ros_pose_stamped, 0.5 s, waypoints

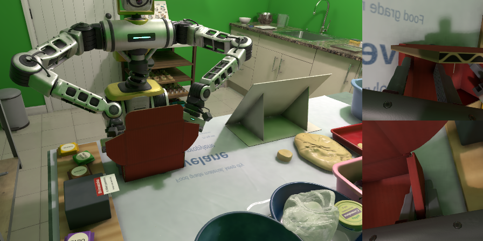R 472 -192 24, 57 -1 -82, -2 -100 0, 9. L 479 12 81, 25 -49 -84, -16 -87 46, 37. Base. Camera 1172 -316 606, -79 38 -48, 42 91 3
right_pose: {position: {x: 0.4720, y: -0.1919, z: 0.0238}, orientation: {x: 0.954, y: -0.008, z: 0.299, w: 0.003}}
right_gripper: {position: 0.0090}
left_pose: {position: {x: 0.4789, y: 0.0125, z: 0.0808}, orientation: {x: 0.957, y: -0.049, z: 0.144, w: 0.246}}
left_gripper: {position: 0.0369}
base: {forward: 0.0000, left: 0.0000, turn_left: 0.000}

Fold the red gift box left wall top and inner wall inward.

right_pose: {position: {x: 0.4733, y: -0.1917, z: 0.0239}, orientation: {x: 0.953, y: -0.009, z: 0.302, w: 0.004}}
right_gripper: {position: 0.0043}
left_pose: {position: {x: 0.4729, y: 0.0106, z: 0.0376}, orientation: {x: 0.956, y: -0.017, z: 0.291, w: 0.031}}
left_gripper: {position: 0.0260}
base: {forward: -0.0001, left: 0.0000, turn_left: 0.000}
